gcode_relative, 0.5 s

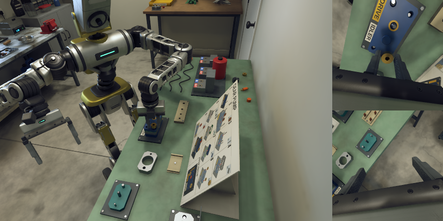R 438 -371 1064, 47 -2 -88, -6 -100 0, 110. L 437 -6 927, 0 0 -100, 65 76 0, 32. Base. Camera 994 -357 1558, -61 46 -65, 65 76 -6

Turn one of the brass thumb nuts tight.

T2 G91 G1 X0.0 Y0.0 Z0.0 A0.0 B0.0 C58.5 S32.0
